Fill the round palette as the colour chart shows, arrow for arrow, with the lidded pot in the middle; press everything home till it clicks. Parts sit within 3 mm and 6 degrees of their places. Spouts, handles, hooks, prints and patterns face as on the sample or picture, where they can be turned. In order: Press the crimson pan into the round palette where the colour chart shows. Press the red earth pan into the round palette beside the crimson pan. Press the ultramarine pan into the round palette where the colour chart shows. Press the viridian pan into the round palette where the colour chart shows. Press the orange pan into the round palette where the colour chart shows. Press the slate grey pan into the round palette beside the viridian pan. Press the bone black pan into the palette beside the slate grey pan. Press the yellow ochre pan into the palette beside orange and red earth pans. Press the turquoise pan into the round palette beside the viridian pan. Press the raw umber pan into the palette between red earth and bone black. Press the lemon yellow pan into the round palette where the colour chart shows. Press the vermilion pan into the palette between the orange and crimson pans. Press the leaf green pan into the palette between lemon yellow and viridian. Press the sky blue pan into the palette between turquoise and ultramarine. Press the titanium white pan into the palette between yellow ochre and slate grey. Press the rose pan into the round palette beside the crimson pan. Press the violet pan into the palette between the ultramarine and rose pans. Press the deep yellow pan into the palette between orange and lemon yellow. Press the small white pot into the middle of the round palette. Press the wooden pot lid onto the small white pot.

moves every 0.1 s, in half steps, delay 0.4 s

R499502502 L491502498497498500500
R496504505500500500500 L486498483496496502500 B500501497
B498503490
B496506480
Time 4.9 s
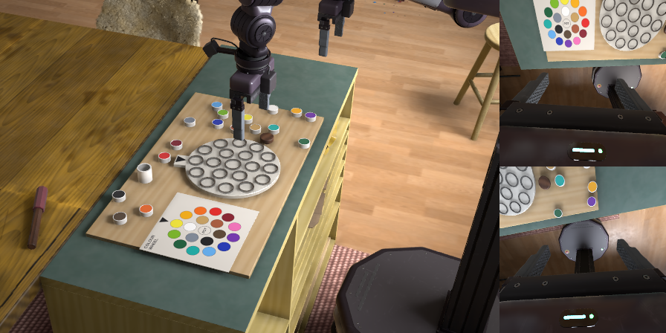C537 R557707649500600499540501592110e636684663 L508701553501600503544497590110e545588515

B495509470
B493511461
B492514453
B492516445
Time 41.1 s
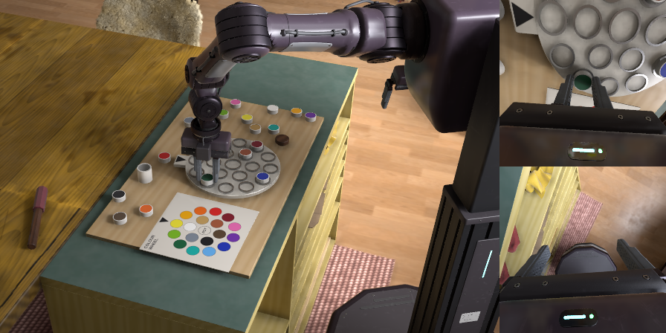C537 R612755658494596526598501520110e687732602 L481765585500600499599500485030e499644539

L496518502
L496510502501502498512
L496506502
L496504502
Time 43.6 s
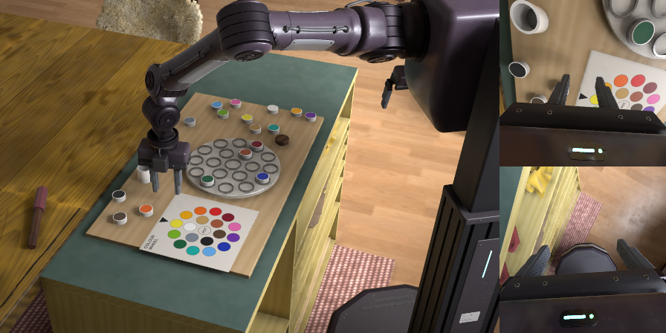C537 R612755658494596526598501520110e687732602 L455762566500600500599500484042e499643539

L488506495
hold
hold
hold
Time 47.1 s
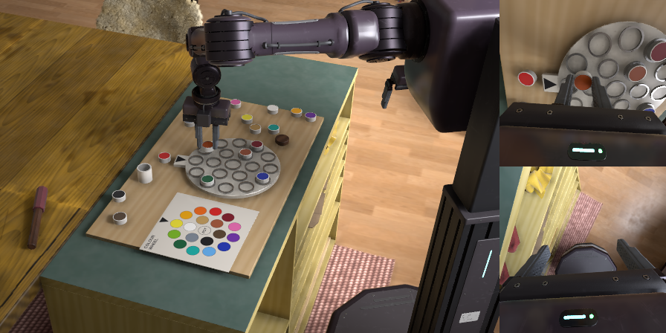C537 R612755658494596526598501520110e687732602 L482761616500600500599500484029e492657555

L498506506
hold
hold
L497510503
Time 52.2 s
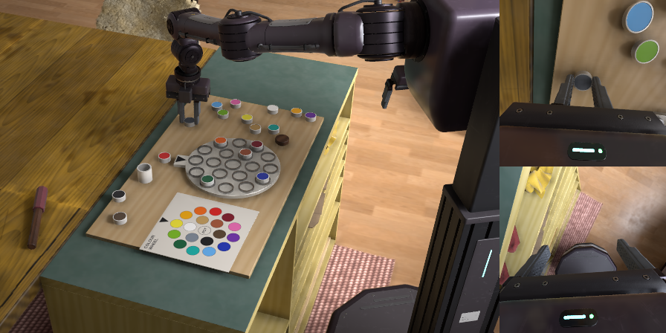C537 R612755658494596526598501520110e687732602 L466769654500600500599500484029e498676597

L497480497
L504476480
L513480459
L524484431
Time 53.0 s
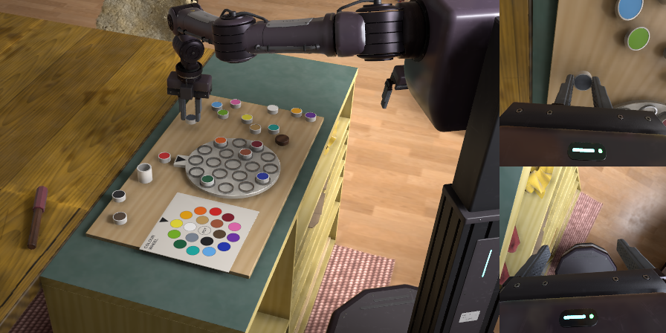C537 R612755658494596526598501520110e687732602 L467764649499600500599501484029e494673588

L535504404
L535506402e520436407
L535506404
L529508418
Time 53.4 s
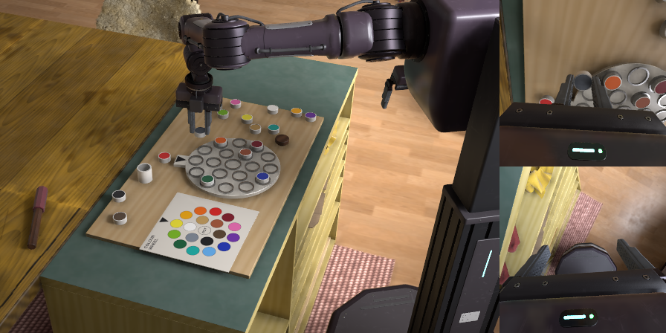C537 R612755658494596526598501520110e687732602 L477761624499600500599501485028e491660560

L523512435
L513514459
L504514477
L499510492
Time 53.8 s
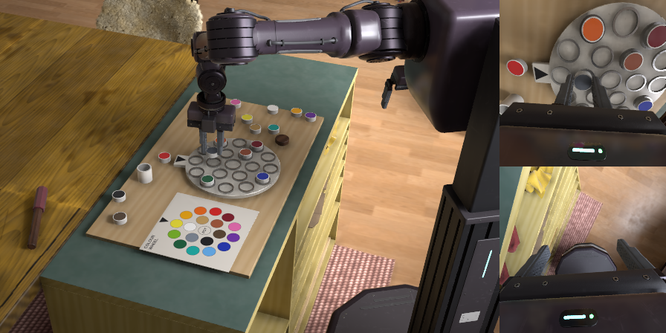C537 R612755658494596526598501520110e687732602 L485761603500600500599500485029e496649545

hold
hold
hold
L494510501
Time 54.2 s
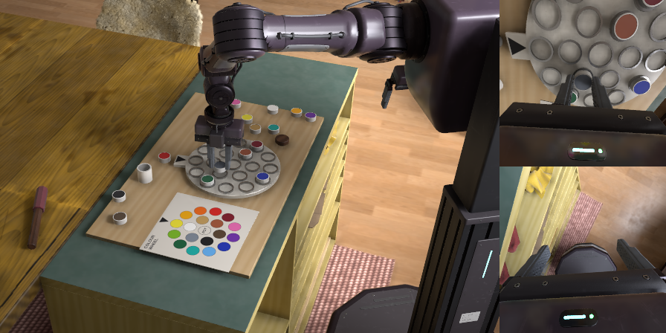C537 R612755658494596526598501520110e687732602 L489763594500600500599500485029e497646542

L494516501
L496518502
L496518502
L496520502
L497522500
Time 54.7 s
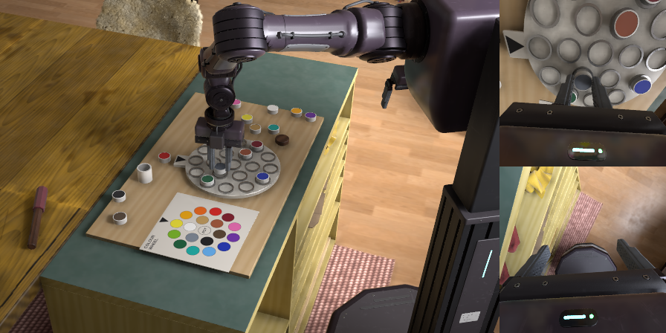C537 R612755658494596526598501520110e687732602 L489764594500600500599500484029e497646543

L496526502
hold
L496520502
L497512500498500499513
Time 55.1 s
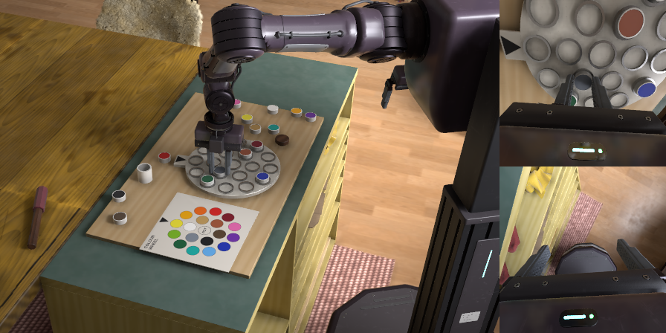C537 R612755658494596526598501520110e687732602 L488766594500600500599500484029e496647543

L497508500
L496506502
hold
hold
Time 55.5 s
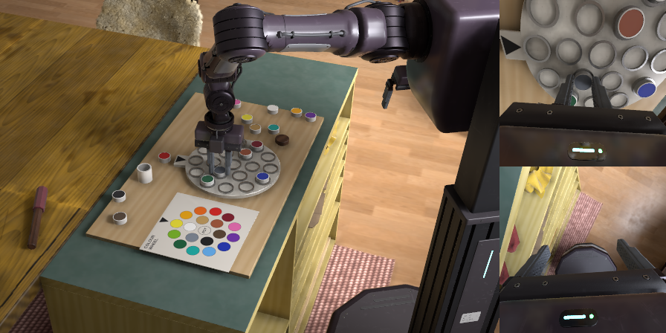C537 R612755658494596526598501520110e686732603 L488766594500600500599500485029e496647544

L500502500
hold
hold
L496504502
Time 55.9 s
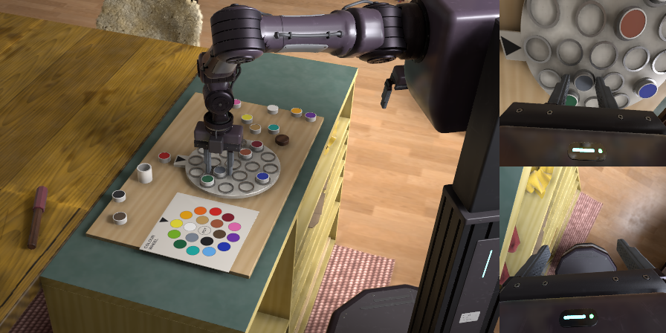C537 R612755658494596526598501520110e687732603 L488766594500600500599500485042e496647544

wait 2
L496490502
L492476501
L474474494
L452480486
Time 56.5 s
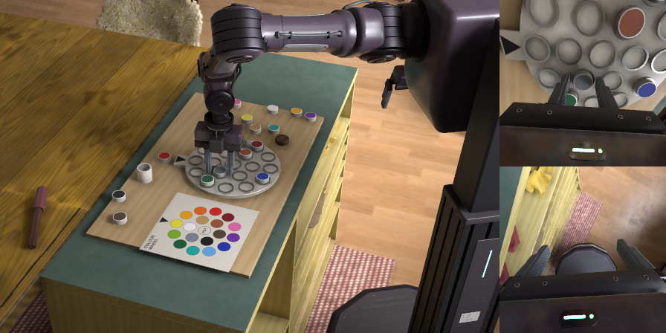C537 R612755658494596526598501520110e687732602 L488766594500600500599500485042e496647544

L424490478e515484473
L405498473
L398504470
L396508468
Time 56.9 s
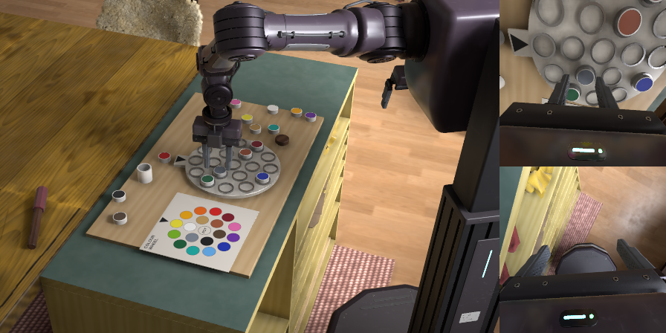C537 R612755658494596526598501520110e687732602 L485760593500600500599500485042e498644541

L395510470
L398514470
L395516470
L395518470
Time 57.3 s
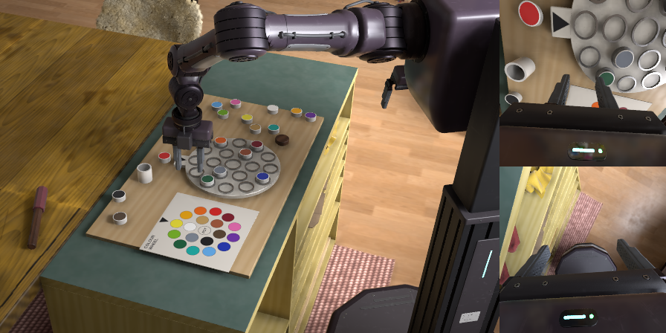C537 R612755658494596526598501520110e687732602 L468759587500600500599500485042e498645541

L408516473
L423514480
L445510488500500503500
L464508493
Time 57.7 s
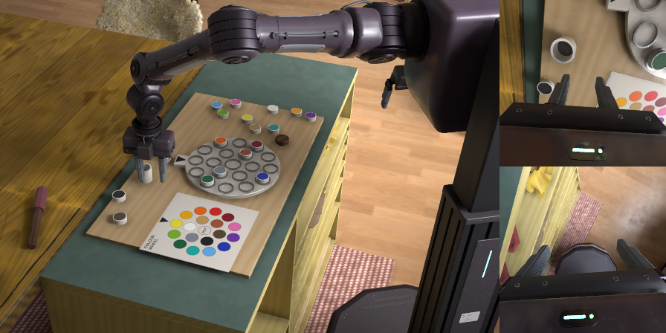C537 R612755658494596526598501520110e687732602 L443762578501600500599499484042e493653551

L477504496
hold
hold
hold
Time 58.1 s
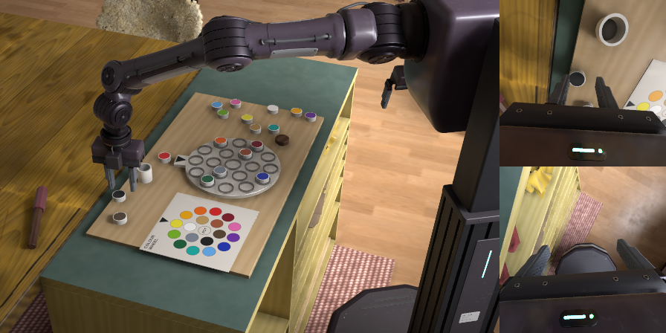C537 R612755658494596526598501520110e687732602 L430764574500600500599500484042e492661558

hold
hold
L489504504
hold
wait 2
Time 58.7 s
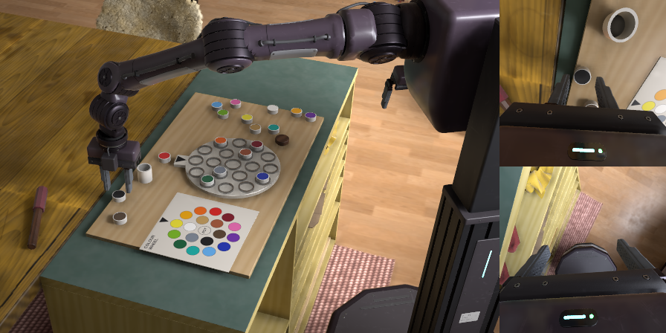C537 R612755658494596526598501520110e687732602 L429764574500600500599501484042e492661558

L490516502
L490526502
L490526502
L490520502500500500482
L490516502
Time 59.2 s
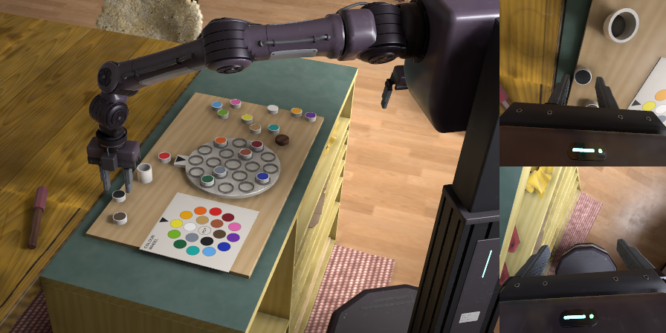C537 R612755658494596526598501520110e687732602 L429764574500600500599501485042e492661559

hold
hold
hold
L490506502
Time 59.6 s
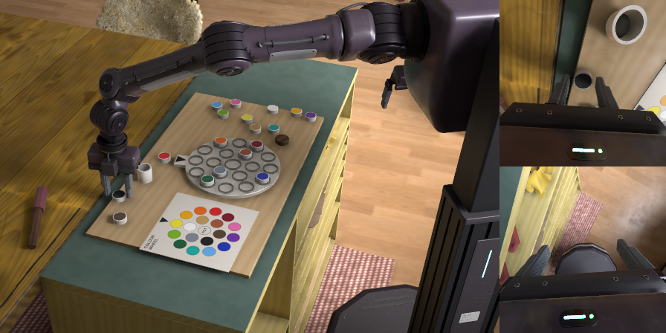C537 R612755658494596526598501520110e687732602 L429768574500600500599501485042e492664560

hold
hold
L492506504498500499490
hold
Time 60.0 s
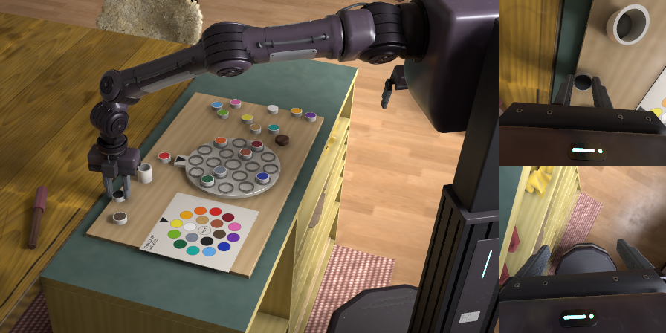C537 R612755658494596526598501520110e687732602 L429769574499600501599501485030e492664561

hold
L492492504
L497478503
L516472506
L541476513
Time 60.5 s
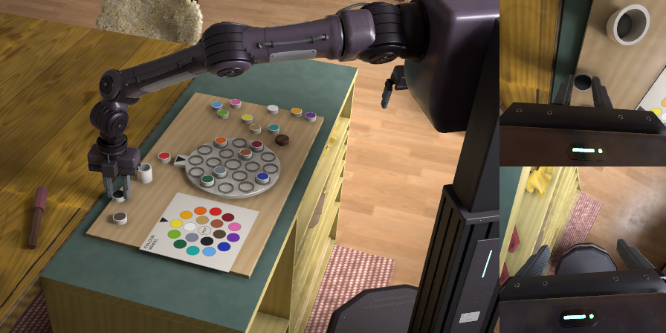C537 R612755658494596526598501520110e687732602 L429769574500600500599500485030e492665561

L569478521
L589480525e528430419
L598486527
L601490529
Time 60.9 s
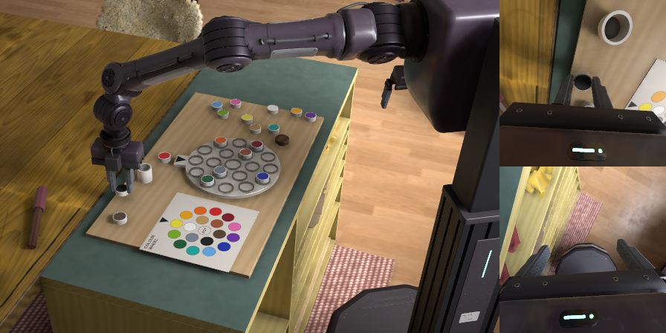C537 R612755658494596526598501520110e687732602 L434763575500600500599500485030e492656554

L601494529
L599496528
L599500528
L600502526
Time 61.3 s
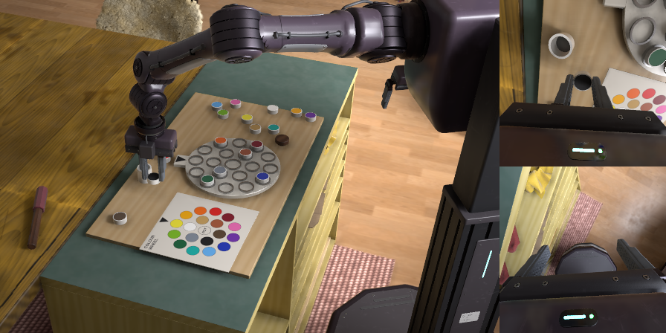C537 R612755658494596526598501520110e687732602 L453759579499600500599501485030e496648545

L599506525
L596510525e512492479
L582516524
L564520520
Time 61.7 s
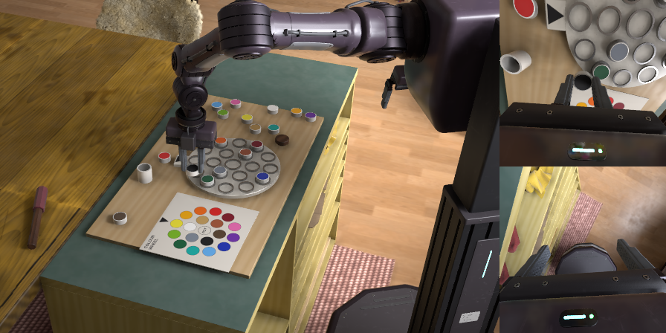C537 R612755658494596526598501520110e687732602 L476757586499600500599501485030e500642538

L542526512
L523528506
L509518505
L500508503
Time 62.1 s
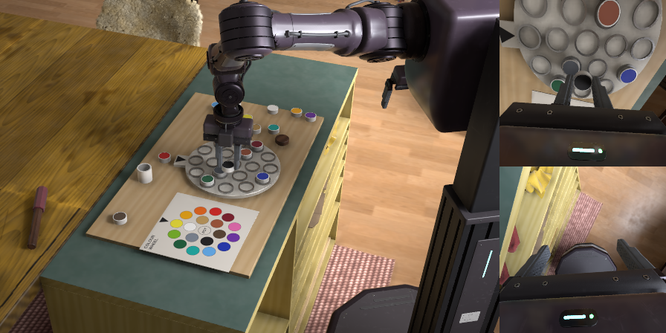C537 R612755658494596526598501520110e687732602 L497760591500600500599500485030e500643538

hold
L497504500
hold
L496510502
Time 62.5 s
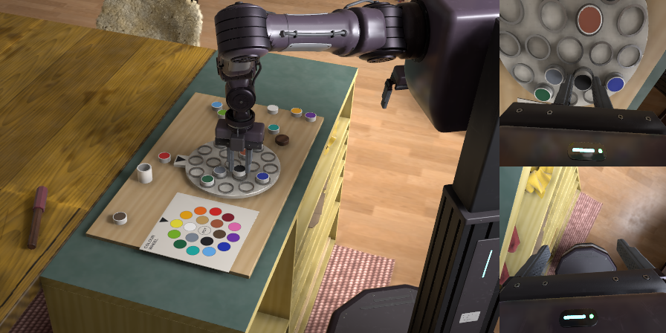C537 R612755658494596526598501520110e687732603 L501763592500600500599500485030e498645540

L497514500
L497516500
L496518502
L497520503
L497522503
L497526500
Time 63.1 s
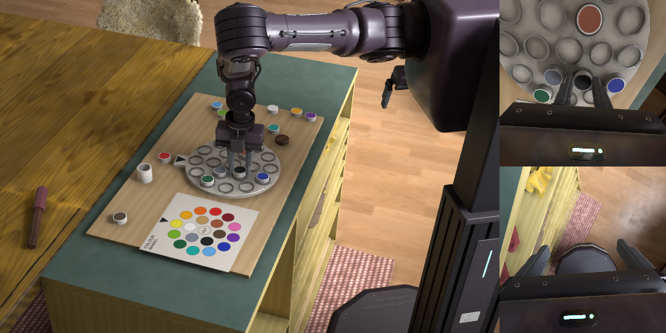C537 R612755658494596526598501520110e687732602 L501764592500600500599500485030e498645541

hold
L497518500
L497510500498500499510
L497508500498500499509
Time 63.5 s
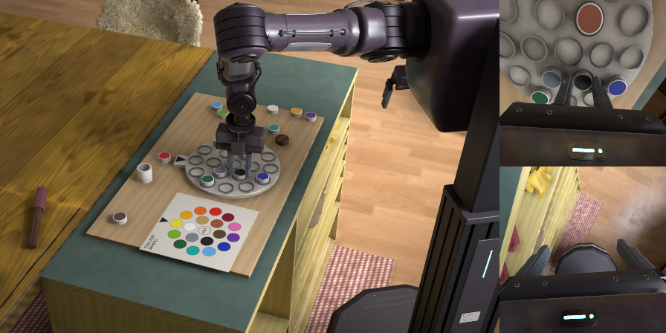C537 R613755658493596526598501520110e687732603 L501766592499600500599501485030e497646542

L497506500
hold
L497504503
L497502503
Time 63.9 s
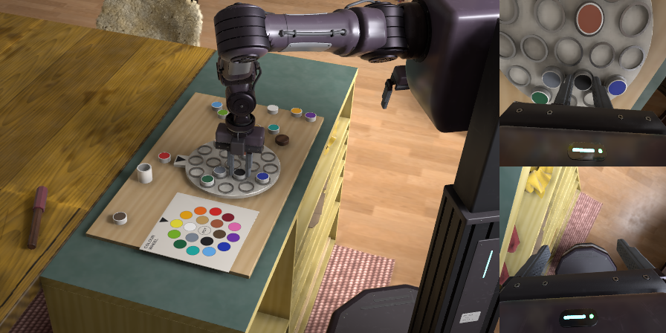C537 R612755658494596526598501520110e686732603 L501766592500600500599500485030e498646541

hold
hold
hold
hold
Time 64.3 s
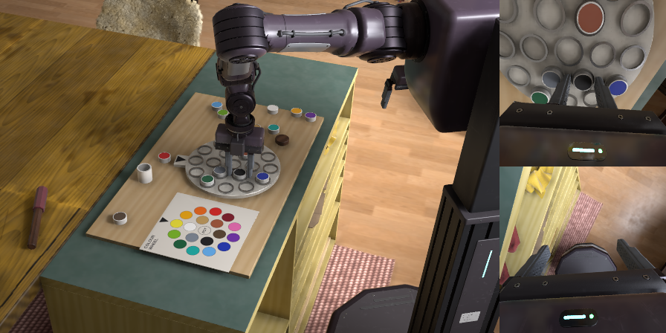C537 R612755658494596526598501520110e687732602 L501766592500600500599500485039e497646542

L497490503
L498478506500502500503
L501478521500508500500
L505486544500516500500
L510492566500518500500
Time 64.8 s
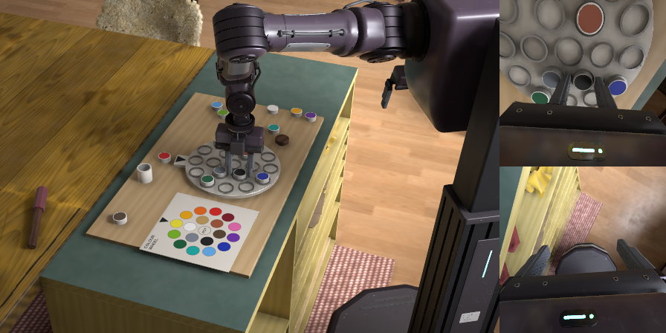C537 R612755658494596526598501520110e687732602 L501765592500600500599500485039e498645541

L512498586500518500500
L514502592500518500500
L514506592498518499500
L514508592500518500500
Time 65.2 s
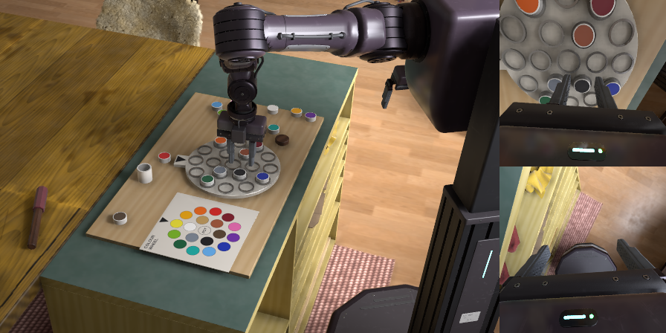C537 R612755658494596526598501520110e687732602 L503760601500600500597500475042e496648544

L516512594500518500500
L516514594500518500500
L514516590500518500500
L511516577500518500500e506526562
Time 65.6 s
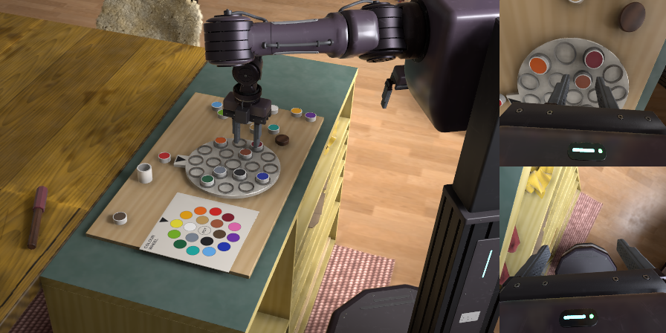C537 R612755658494596526598501520110e687732603 L506760621500600500592500462042e492659559

L510516563500518500500
L507512542500514500500
L504510524500508500500
L498506512502504501500
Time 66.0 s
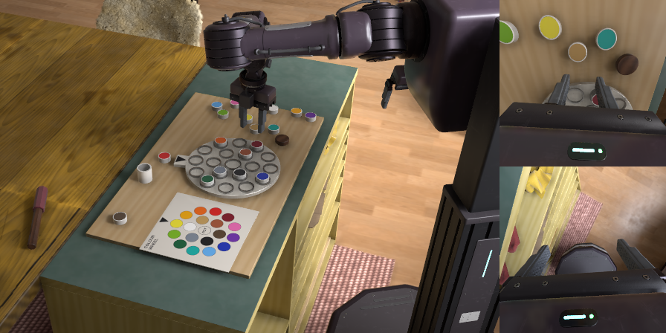C537 R612755658494596526598501520110e687732602 L509763640500600500586499449042e492669576

L496504505
hold
hold
hold
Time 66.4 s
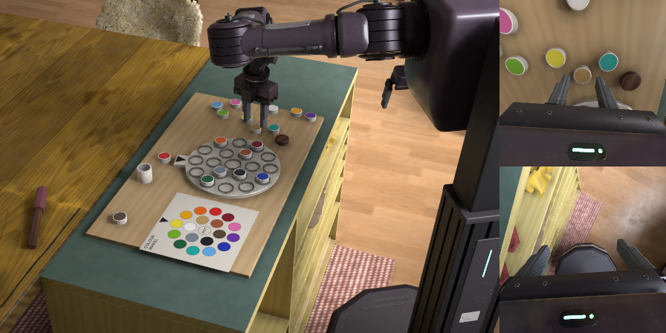C537 R612755658494596526598501520110e687732602 L511764646500600500582500443042e493672581

hold
L500506503
hold
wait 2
L497516503
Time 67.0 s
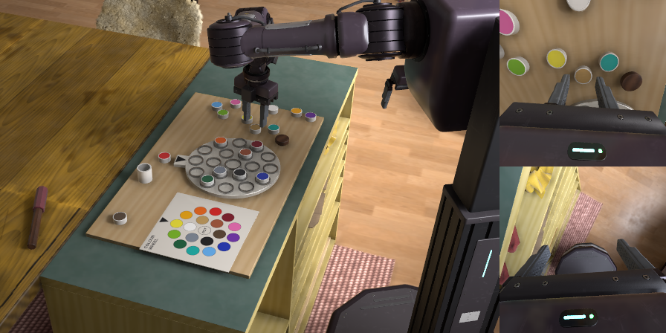C537 R612755658494596526598501520110e687732603 L510764646500600500582500443042e493672581

L496528502
L496528502
L497520503500500500482
L497514503
L499510502
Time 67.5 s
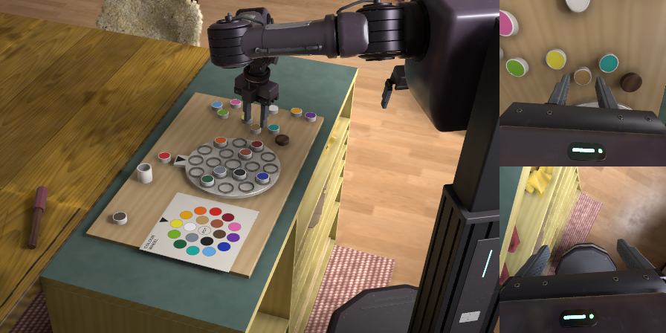C537 R612755658494596526598501520110e687732602 L511766646500600500582500443042e493673582

hold
hold
hold
hold
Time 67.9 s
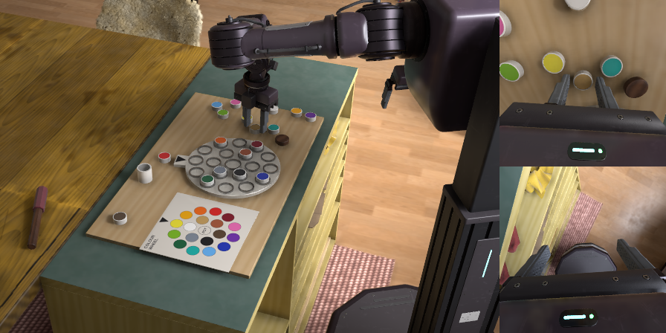C537 R612755658494596526598501520110e687732602 L511769646500600500582500443042e493673582

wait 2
L496492502498500499490
L494478498498498499500
L487472484500492500500
L474474465500486500500
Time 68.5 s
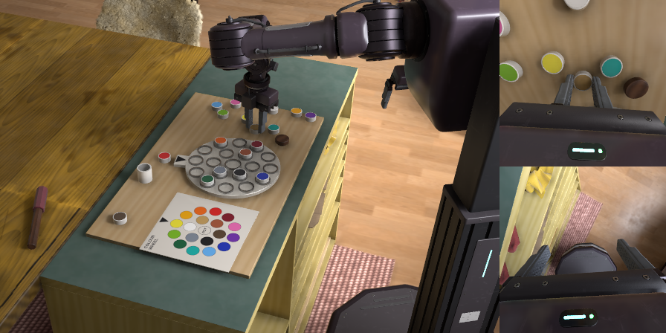C537 R612755658494596526598501520110e687732603 L511769646500600500582500443030e493674582

L459480443498482499500
L451484425498482499500
L447488420500482500500
L449494424500482500500
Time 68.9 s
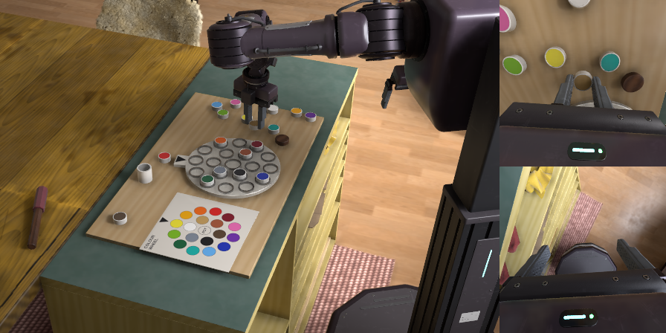C537 R612755658494596526598501520110e687732602 L510764645500600500583500445030e493671580

L456504434498482499500
L464512449498482499500
L474520465500486500500
L483526480500492500500
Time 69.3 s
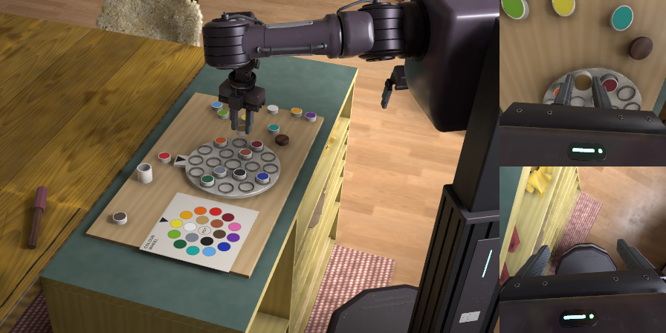C537 R612755658494596526598501520110e687732602 L500760629499600500590500457030e491663564

L491520492500496500500
hold
hold
hold
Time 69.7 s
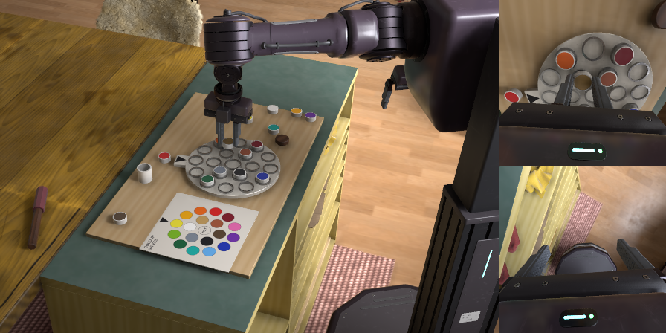C537 R612755658494596526598501520110e687732602 L493761617500600500595500469030e492657555

L496508502
L496514502
L496516502
L496518502
L497520503
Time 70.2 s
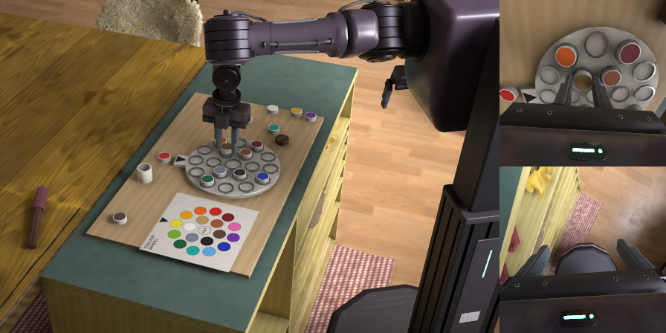C537 R612755658494596526598501520110e687732602 L492763615500600500596500471030e492657555

L497522503
L497524503
hold
L496518502
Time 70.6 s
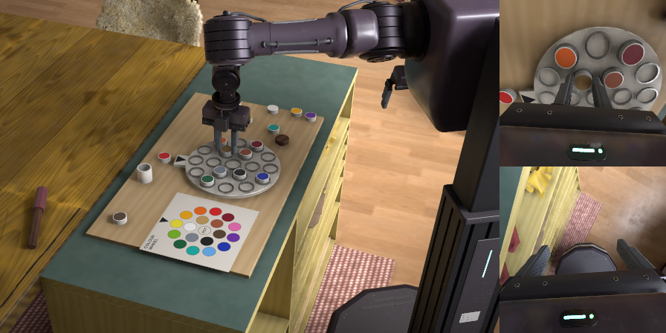C537 R612755658494596526598501520110e687732602 L492766615500600500596500471030e492657556

L496510502498500499510
L496506502500500500509
L497504503
hold
